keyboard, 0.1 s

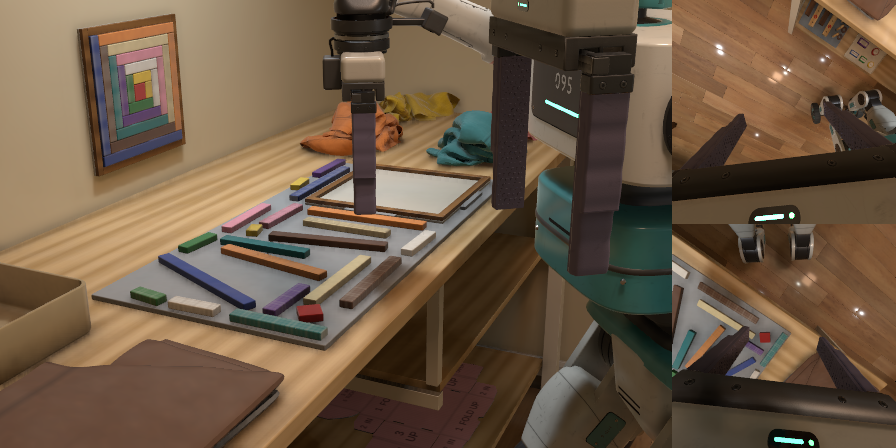R 27 304 997, 0 100 0, -1 0 -100, 112. L 145 206 585, 0 100 0, -19 0 98, 128. Base. Camera 507, -1 33 94, 100 2 0

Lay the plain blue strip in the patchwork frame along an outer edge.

R> a18 f9 w13 e4 x40
